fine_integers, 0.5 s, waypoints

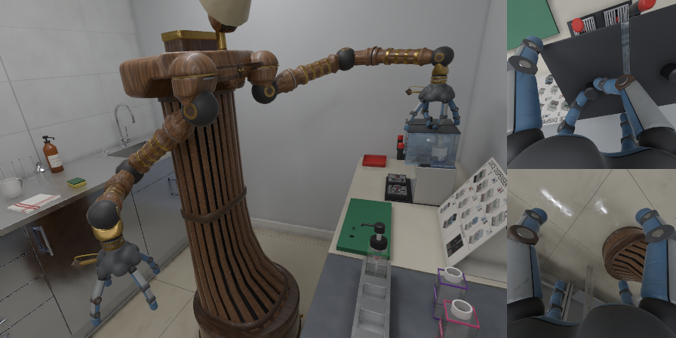R 3 -616 57, 0 0 -100, 0 100 0, 195, tips 0 -110 179, 109 0 179, 0 109 179, -109 0 179. L 793 467 366, 0 0 -100, -56 83 0, 21, tips 0 19 178, 116 0 177, 0 -22 178, -115 0 177. Base. Camera 726 -983 695, -49 80 -36, 87 49 -9
269,-61570,5726,-5,-31396,-6,19540,0,-10961,17892,10943,2,17897,1,10941,17898,-10942,2,17898,79305,46689,36565,9169,-30024,-43,2086,0,1895,17833,11567,10,17719,-9,-2151,17826,-11522,-1,17710,0,0,0

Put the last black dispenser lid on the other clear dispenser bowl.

286,-61652,5665,-4,-31404,-16,19540,0,-10955,17894,10935,2,17900,1,10935,17900,-10935,2,17900,79294,46671,36459,9161,-30027,-41,2881,0,2216,17866,11632,10,17677,-23,-2624,17863,-11573,-1,17672,29,38,1
